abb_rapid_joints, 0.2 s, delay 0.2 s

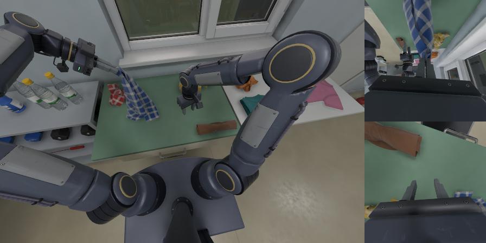R joints -19 26 1 109 -24 55 15, 408 -112 885, 0 -1 -100, -36 93 -1, 44. L joints 18 20 19 73 19 82 -98, 510 185 1106, 11 -71 -69, 99 -1 17, 2. Torso joints 435. Base. Head -10 60. Camera 38 -11 1432, 49 -9 -87, -18 -98 0
T_ROB_R: MoveAbsJ [-19.3,25.9,0.9,108.9,-24.0,55.0,14.9], vmax, fine, tool0;
T_ROB_R: g_MoveTo 44.1;
T_ROB_L: MoveAbsJ [18.5,20.1,19.2,72.8,19.2,81.8,-98.3], vmax, fine, tool0;
T_ROB_L: g_MoveTo 2.4;
Set_torso [435.0];
Set_base [0.0,0.0,0.0];
Set_head [-10.2,60.2];

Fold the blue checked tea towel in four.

T_ROB_R: MoveAbsJ [-28.0,30.7,-0.4,106.0,-21.7,55.1,35.3], vmax, fine, tool0;
T_ROB_R: g_MoveTo 50.1;
T_ROB_L: MoveAbsJ [19.2,25.9,18.5,70.5,18.1,79.3,-101.2], vmax, fine, tool0;
T_ROB_L: g_MoveTo 0.0;
Set_base [0.0,-0.1,0.0];
